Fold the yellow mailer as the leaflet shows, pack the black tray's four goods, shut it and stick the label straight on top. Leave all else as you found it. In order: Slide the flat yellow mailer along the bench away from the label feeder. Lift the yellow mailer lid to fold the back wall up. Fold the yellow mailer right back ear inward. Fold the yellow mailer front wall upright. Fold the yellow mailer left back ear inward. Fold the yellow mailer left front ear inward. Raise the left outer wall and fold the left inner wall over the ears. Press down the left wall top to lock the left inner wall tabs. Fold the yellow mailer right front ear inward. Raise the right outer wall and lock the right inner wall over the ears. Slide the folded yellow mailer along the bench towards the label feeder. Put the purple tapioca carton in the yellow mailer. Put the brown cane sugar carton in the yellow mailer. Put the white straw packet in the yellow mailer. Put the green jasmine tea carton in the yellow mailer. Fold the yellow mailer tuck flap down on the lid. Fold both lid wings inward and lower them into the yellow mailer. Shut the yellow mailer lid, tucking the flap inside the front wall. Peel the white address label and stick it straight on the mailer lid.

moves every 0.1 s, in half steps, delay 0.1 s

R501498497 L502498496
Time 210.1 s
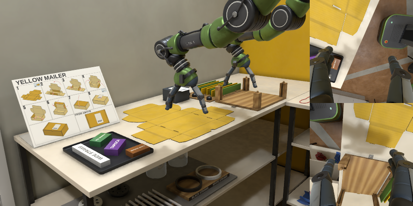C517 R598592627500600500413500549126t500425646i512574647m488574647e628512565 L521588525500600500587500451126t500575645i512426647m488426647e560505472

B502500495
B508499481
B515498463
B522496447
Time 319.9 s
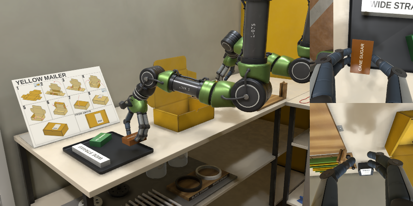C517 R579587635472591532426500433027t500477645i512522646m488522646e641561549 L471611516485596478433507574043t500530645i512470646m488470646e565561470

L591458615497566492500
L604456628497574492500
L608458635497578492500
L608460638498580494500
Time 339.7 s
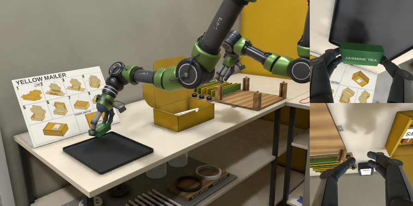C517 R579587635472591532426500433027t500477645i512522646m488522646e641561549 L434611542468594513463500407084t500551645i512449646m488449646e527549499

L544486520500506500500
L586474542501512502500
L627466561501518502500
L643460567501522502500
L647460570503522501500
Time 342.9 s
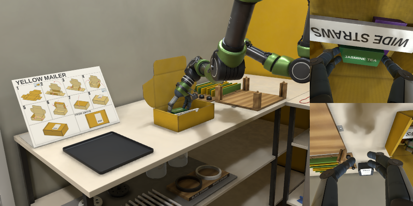C517 R579587636472591531426500433027t500477645i512522646m488522646e641561549 L518615604477594526425500434095t500556645i512444646m488444646e557549517

L501468497
L501438497
L502414499499502498500t500495500i500505500m500505500
L506396501501504494500t500488500i500512500m500513500
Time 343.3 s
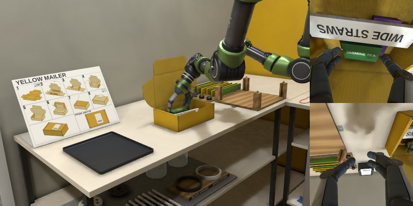C517 R579587636472591531426500433027t500477645i512522646m488522646e641561549 L518610604477594526425500434095t500556645i512444646m488444646e557550516

L512388504501510490500t500488500i500513500
L520386506502516484500t500488500i500512500m500513500
L528386506501524480500t500488500i500512500m500512500
L531384504502530477500t500488500i500512500m500512500
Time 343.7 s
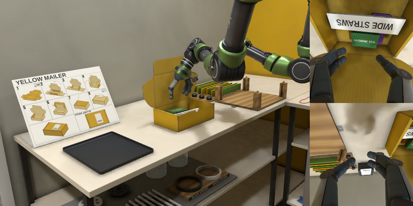C517 R579587636472591531426500433027t500477645i512522646m488522646e641561549 L519596605482595527422503437070t500544645i512457646m488457646e557550516

L531384499504534476500t500488500i500512500m500512500
L528384496505540478500t500488500i500512500m500512500
L525386491506544480500t500488500i500512500m500512500
L520390487508550483500t500498500i500501500m500501500
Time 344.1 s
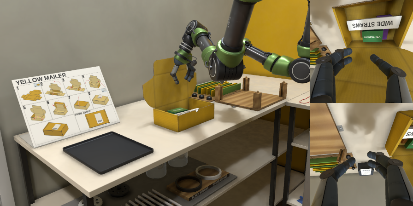C517 R579587636472591531426500433027t500477645i512522646m488522646e641561549 L525576606501595531413516454039t500528646i512472647m488472647e555549516

L511394484510554486500t500495498i500504499m500504499
L503404482513558491500t500499500i500501500m500501500
R492502495 L493414481514558496500t500495499i500504499m500504499
R456518480502500503500 L481426481516558502500t500493499i500506499m500505499
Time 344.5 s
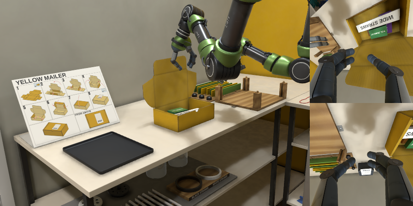C517 R579587636472591531426500433027t500477645i512522646m488522646e641561549 L527560604517593533405524481029t500523645i512476646m488477646e553549517

R411536462505500504500 L472436482518558505500t500499501i500502501m500502501
R376552447506502506500 L463446486518558510500t500500501i500500501m500500501
R357558440507502507500 L455456486520556513500t500497499i500503499m500503499
R353562438508502509500 L447466489522554516500t500501500i500501500m500501500
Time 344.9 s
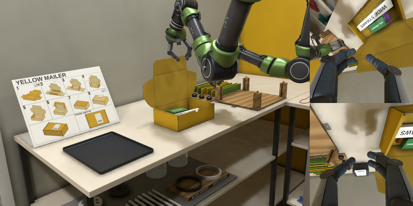C517 R566592631471589534425500434027t500477645i512522646m488522646e639561550 L523551602525591534403522513024t500520645i512479647m488479647e549549516

R360562441508500509500 L443474489524552518500
R397546454 L438480492524550523500
R441526471 L434486493526548526500
L426492493528546529500
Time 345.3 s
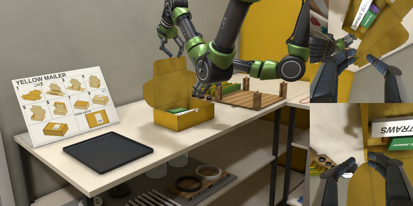C517 R546601623468587537425500434027t500477645i512522646m488522646e630560553 L514547600526589538409509541024t500521645i512480646m488480646e545550512

L421498491531542530500
L414502491535538532500
L413502490535532532500
L432502491528522525500
